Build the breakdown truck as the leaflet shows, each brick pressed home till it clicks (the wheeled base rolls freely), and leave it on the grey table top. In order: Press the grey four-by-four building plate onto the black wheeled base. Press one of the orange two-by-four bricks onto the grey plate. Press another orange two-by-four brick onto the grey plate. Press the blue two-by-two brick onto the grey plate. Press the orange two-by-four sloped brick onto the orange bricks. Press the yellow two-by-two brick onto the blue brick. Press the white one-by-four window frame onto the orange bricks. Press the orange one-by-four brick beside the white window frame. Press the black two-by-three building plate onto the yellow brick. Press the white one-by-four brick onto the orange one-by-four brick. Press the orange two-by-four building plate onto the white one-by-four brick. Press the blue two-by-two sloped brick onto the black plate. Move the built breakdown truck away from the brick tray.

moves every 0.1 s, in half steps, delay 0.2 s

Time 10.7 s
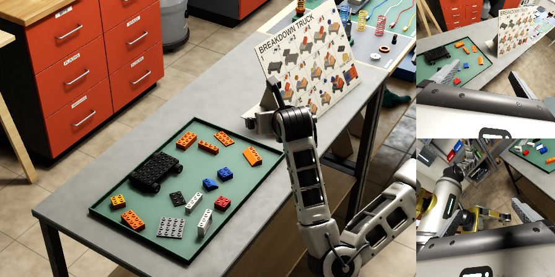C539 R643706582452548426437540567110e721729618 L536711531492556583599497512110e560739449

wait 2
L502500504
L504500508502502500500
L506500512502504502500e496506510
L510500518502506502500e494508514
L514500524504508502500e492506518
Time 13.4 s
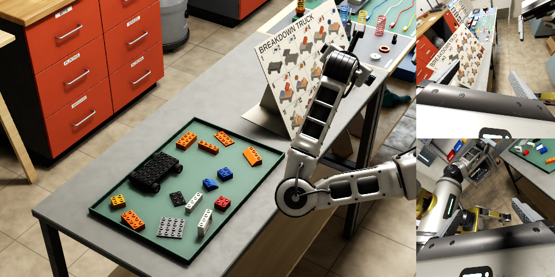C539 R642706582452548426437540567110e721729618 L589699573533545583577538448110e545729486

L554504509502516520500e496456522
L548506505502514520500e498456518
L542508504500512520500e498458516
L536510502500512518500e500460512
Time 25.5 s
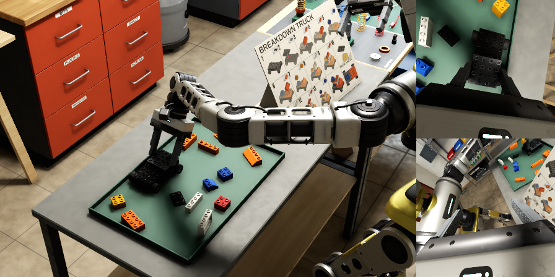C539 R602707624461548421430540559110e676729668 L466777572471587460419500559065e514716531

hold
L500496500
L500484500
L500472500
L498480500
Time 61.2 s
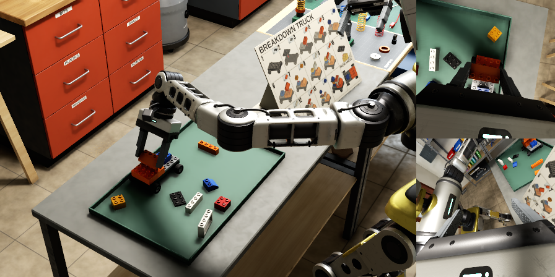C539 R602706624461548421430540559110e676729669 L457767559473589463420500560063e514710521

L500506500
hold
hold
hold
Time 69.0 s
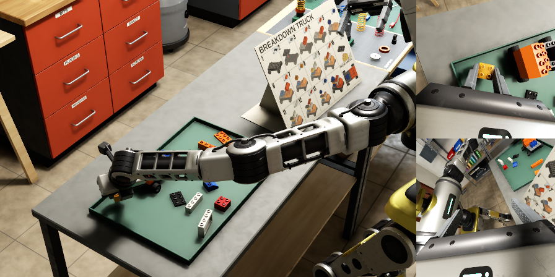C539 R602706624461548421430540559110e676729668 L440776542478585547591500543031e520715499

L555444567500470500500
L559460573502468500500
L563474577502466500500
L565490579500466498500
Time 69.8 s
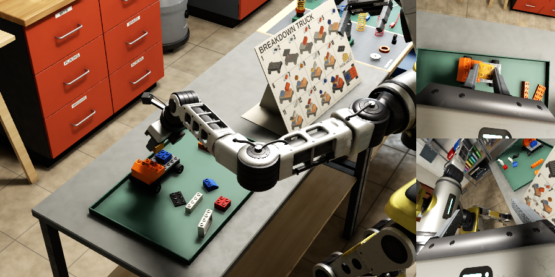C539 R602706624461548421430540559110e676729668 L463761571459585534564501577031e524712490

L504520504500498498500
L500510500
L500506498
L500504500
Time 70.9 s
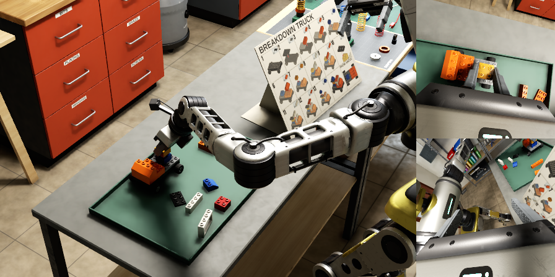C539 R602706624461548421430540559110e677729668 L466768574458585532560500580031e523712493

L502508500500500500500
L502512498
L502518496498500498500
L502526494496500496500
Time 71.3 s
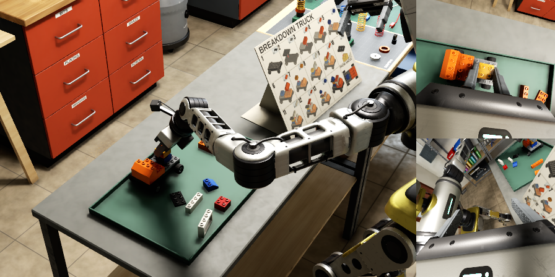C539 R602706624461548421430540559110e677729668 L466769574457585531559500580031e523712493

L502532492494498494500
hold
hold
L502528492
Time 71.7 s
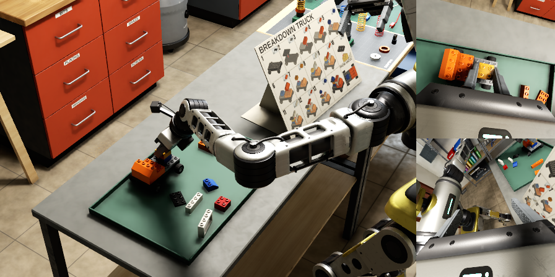C539 R603706624461548421429540559110e677729668 L466770574457585532560500580031e522713494

hold
hold
L502522494496500498500
L500514496
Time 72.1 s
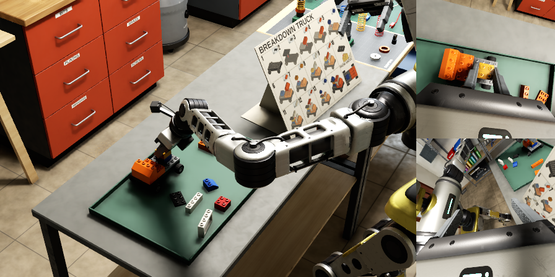C539 R603706624461548421430540559110e677729668 L466770574457585532559500580031e522713494

L500508496498500500500
L500502498500500500511
L500500500
hold
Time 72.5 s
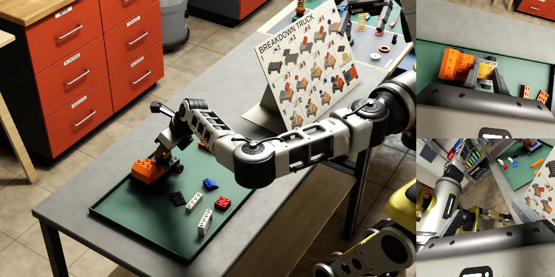C539 R602707624461548421430540559110e677729668 L466770574457584532559500580031e523713493

hold
L500494500
L502468498
L506442488500498500500
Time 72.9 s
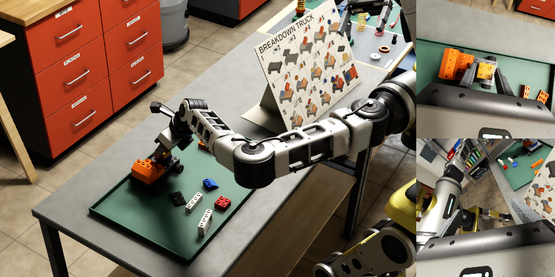C539 R602706624461548421430540559110e676729668 L466770574457585531559500580042e523713493

L522442458500494500500
L537456428498490498503
L545478407498486496500e553512427
Re496504500 L549498401498486496512e563522425
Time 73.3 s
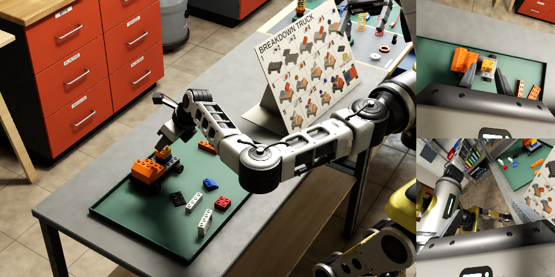C539 R602706624461548421430540559110e676729668 L470759568456585530557500582042e525712489

L551510399498486496500e571524429
L551516401498484496512
L553524401498484494500
L551528403498486494509
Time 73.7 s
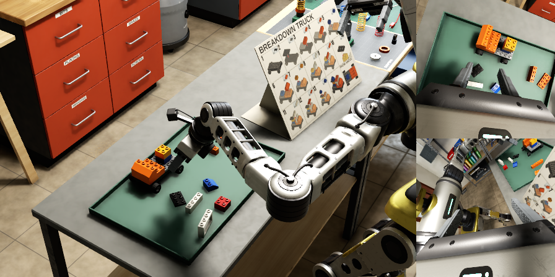C539 R602706624461548421430540559110e676729668 L480759546455586524548500588068e539716473

L547534407498486496500e589516453
L543538414498486496500e586516463
L535542434498490496500e568510475
L523542456498494498500
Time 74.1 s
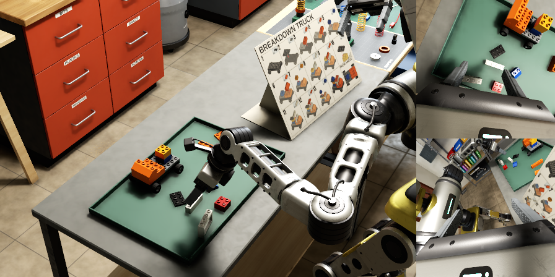C539 R602707624461548421430540559110e676729668 L491765525456588518537500593077e558719460

L512530478
L504514492
hold
hold
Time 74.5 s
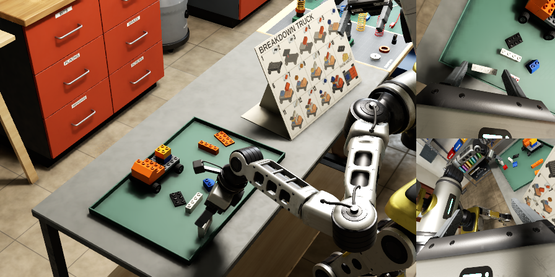C539 R602706624461548421430540559110e676730668 L496772517456589515534500594077e569720456

hold
L496520502500502498500
L492538504500504498500
L494538502
L498526500
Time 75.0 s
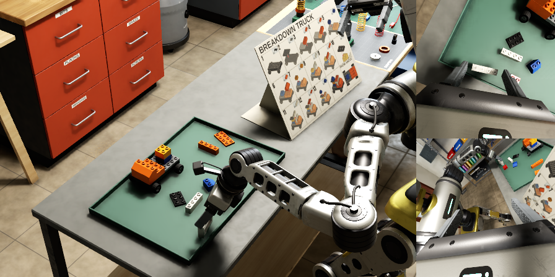C539 R602706624461548421430540559110e676730668 L495774517457589516534500594077e569720456

L502512500
hold
L500500500
L500500500500500500472
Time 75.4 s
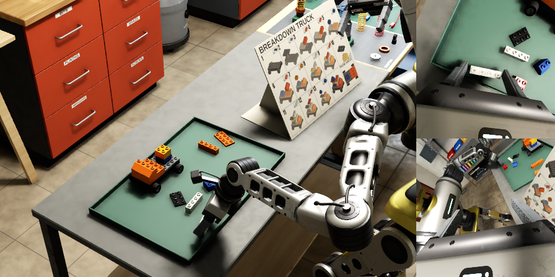C539 R602706624461548421430540559110e676730668 L495780517457589516535500594077e567720457

hold
hold
hold
hold
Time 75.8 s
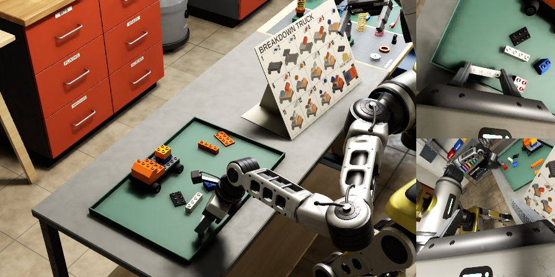C539 R602706624461548421430540559110e676730668 L495780517457589516535500594063e567720457

hold
L492476508500494500500e492506502
L484450516500486500500
L472442534500474500500
L461444550500460500500
L449448561500450500500
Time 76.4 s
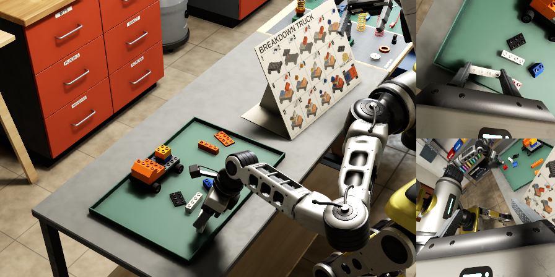C539 R602706624461548421430540559110e676730668 L493775519456589514531500595063e565720458

L445454565500446500500
L447462567500444500500
L447468569500444502500
L447472569498444502500
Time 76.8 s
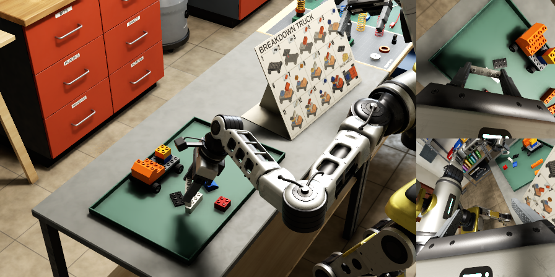C539 R602706624461548421430540559110e676730668 L483764531455589498496500600063e543717469

L447478569500444500500
L449484571500444500500e439470619
L449488569500444502500e449470627
L451498567500446502500
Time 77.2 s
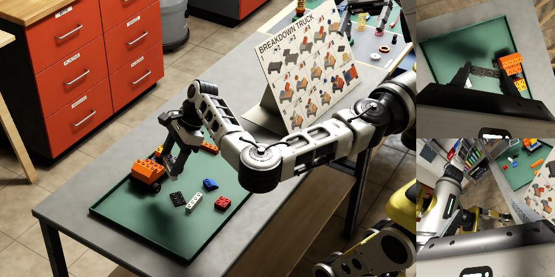C539 R602706624461548421430540559110e676730668 L471758546460589479455500589063e523711492

L457514560500452502500
L470534540500470502500
L488546516
L496536500500498500500
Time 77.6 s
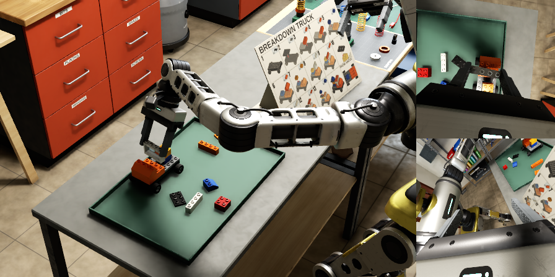C539 R602706624461548421430540559110e676730668 L461757561471589464423501564063e515706519

L498520498
L500510500
L502506500
L500504500
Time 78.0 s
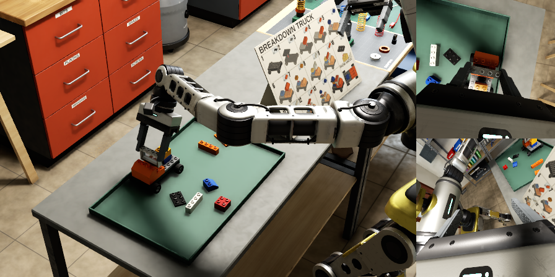C539 R602706624461548421430540559110e676730668 L459765563473589462420500559063e514709524

hold
hold
hold
hold
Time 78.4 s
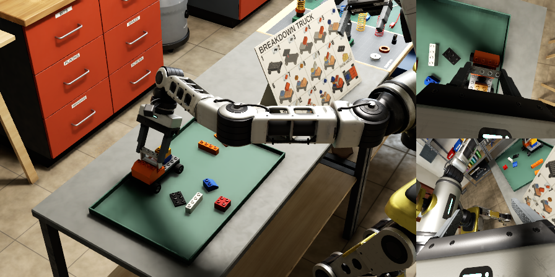C539 R602706624461548421430540559110e676730668 L459766563473589462420501560063e514709524

L496500494502500500500
L494502488
L494502490502500502500
L498504496
L500504498
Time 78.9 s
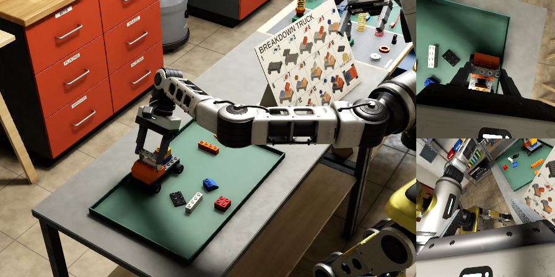C539 R602706624461548421430540559110e676730668 L458766561473589463420500560063e514709523

L500506498
L500512498500500498500
L502516498
L502522498
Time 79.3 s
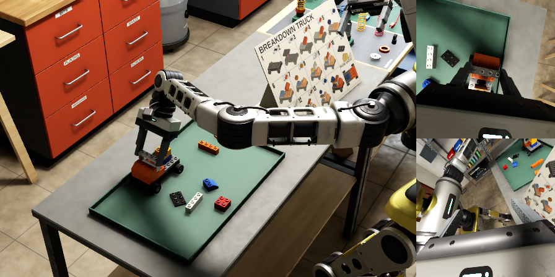C539 R602706624461548421430540559110e676730668 L458767561472589464420499560063e514710522

L502524494498500496500
L502524494
hold
hold
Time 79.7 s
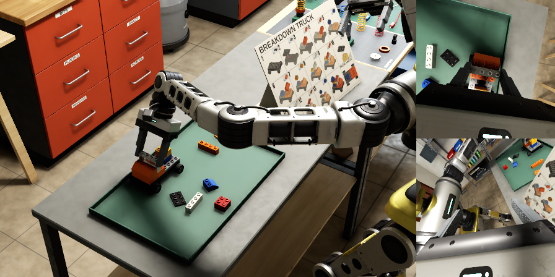C539 R603706624461548421430540559110e676730668 L458768561472589464420500560063e514710523

hold
L500518494500500498500
L500512496500500500500
L500506498
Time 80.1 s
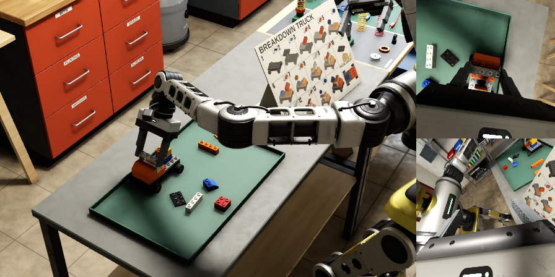C539 R603707624461548421430540559110e676730668 L458768561473589464420500560063e514710523

L500502500500500500511
L500500500
hold
hold
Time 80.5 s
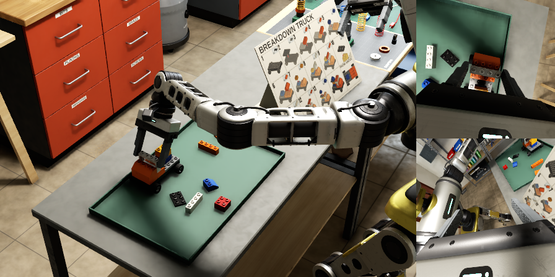C539 R602706624461548421430540559110e676730668 L458768561473589463420500560074e514710523

L500494500
L500470500
L502444502
L520434518
L542440536498500502500
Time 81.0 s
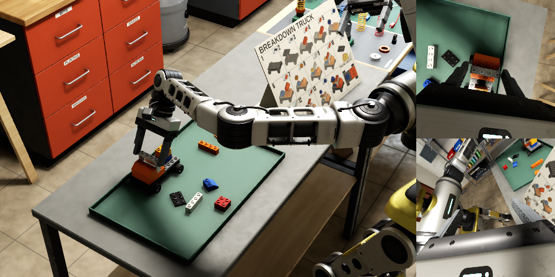C539 R602706624461548421430540559110e676730668 L458765561473589463420500560074e514709522

L563468553e500482520
L577500565498498500500e500490530
L581522567498498500500
L579534567496498500503
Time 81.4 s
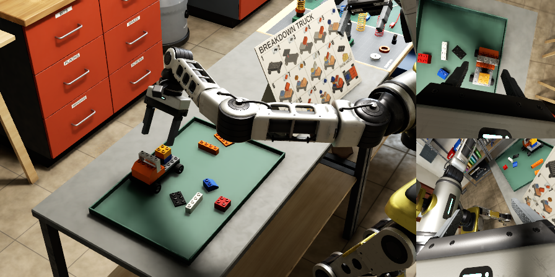C539 R602706624461548421430540559110e676729668 L466753568472588463420499560074e514705524

L577542565
L575548563498498500500
L571554557
L563560553498500500500
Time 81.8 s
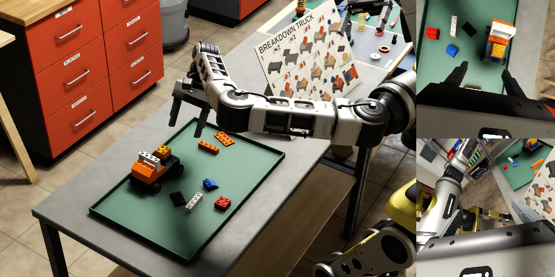C539 R602706624461548421430540559110e676730668 L484760583472588461419500559077e515706534

L544562537
L526556522500500500500
L512536510
L504516504
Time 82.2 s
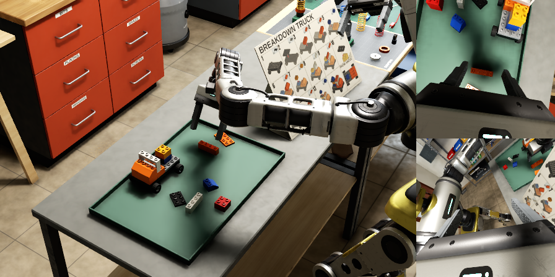C539 R602706624461548421430540559110e676729668 L497773594471587459419501558077e516712545

hold
hold
hold
hold
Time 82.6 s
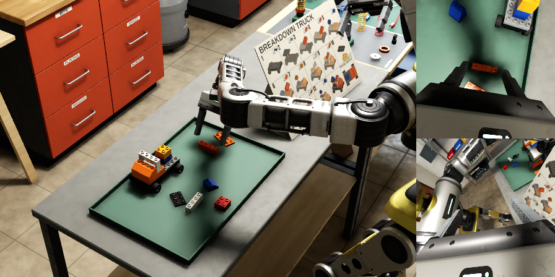C539 R602706624461548421430540559110e676729668 L499778595471587459419500558077e517715547

L498520498
L498538498500498500500
L500536500
L502524502
L500512500
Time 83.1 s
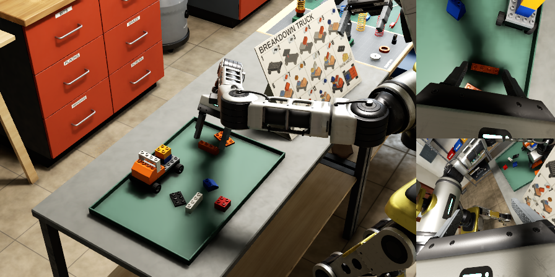C539 R602706624461548421430540559110e676730668 L498782595472587459418500558077e517716547

hold
hold
L500500500500500500473
hold
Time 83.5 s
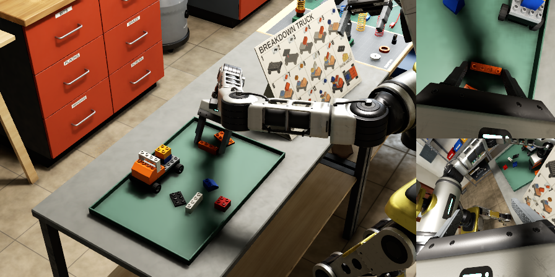C539 R602706624461548421430540559110e676730668 L498785595472587459418500557077e517718548

hold
hold
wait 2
L496476496e498484494
L488450490e494470484
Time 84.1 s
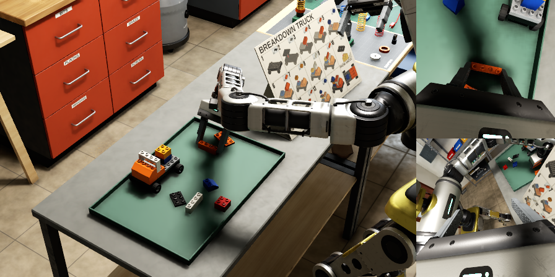C539 R602706624461548421430540559110e676730668 L498785595472587459418500557063e517718548

L472436478e490464472
L458436466500502500500
L446438459
L437448451
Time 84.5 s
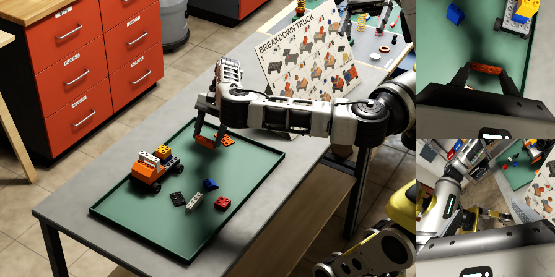C539 R602707624461548421430540559110e676730668 L495776593472587459418500558063e516713545

L431456449
L429462447498502500500
L429470445
L427480445500502502500
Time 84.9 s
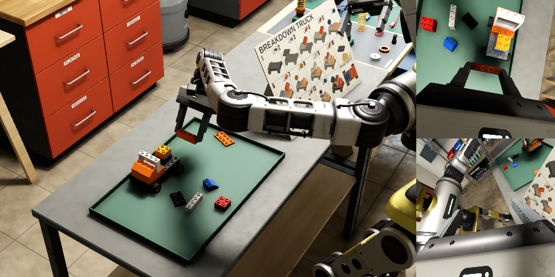C539 R602706624461548421430540559110e676730668 L482764583471587460419500558063e515708535

L431502449
L443522455500502500500
L468538472
L490544492
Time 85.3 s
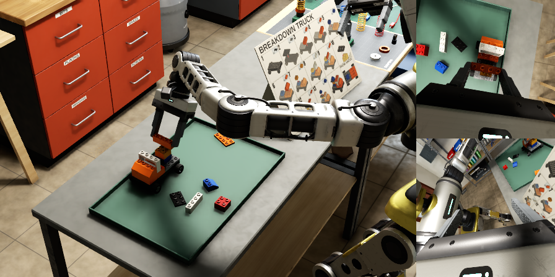C539 R602706624461548421430540559110e676730668 L467760571471587460419500559063e514707528

L498534500
L500520502
L502510502
L502506502
